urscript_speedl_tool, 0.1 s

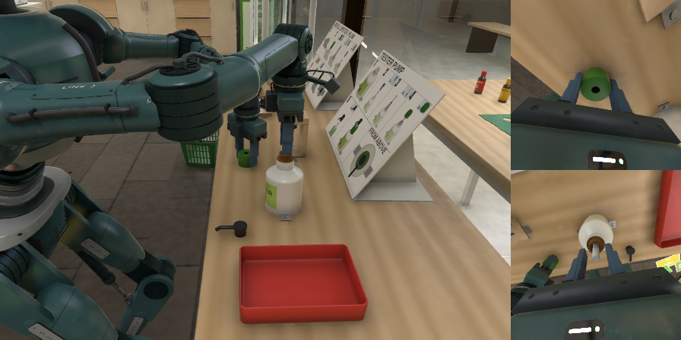R 67 338 694, 0 100 1, 3 1 -100, 34. L -22 478 894, -1 100 0, 67 1 -74, 47. Base. Camera 1317, 0 50 87, 100 0 0

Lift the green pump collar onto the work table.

speedl(in_tool([0.000, 0.000, 0.000, 0.00, 0.00, 0.00]), a=5) # right
rq_move(255) # right
speedl(in_tool([0.002, 0.002, 0.003, -0.03, 0.00, 0.01]), a=5) # left
rq_move(107) # left
set_base([0.000, 0.000, 0.00])
